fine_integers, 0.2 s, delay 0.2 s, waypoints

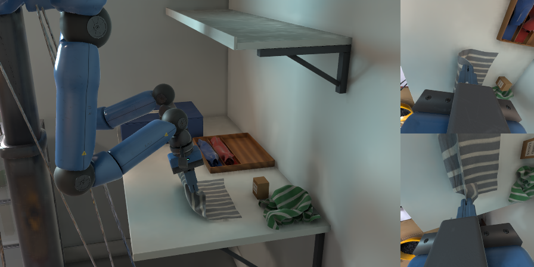R 351 -126 108, 22 -1 -97, 97 -8 22, 2. L 368 94 126, 22 -2 -98, 97 -8 22, 2. Base. Camera 38 -1222 709, 28 89 -35, 95 -30 -1
35132,-12565,10795,21798,20164,2335,193,36824,9385,12648,21791,20164,2212,179,0,0,0

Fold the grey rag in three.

34945,-12681,10576,21848,20189,2234,0,36628,9478,12348,21856,20227,2145,0,3,-6,4
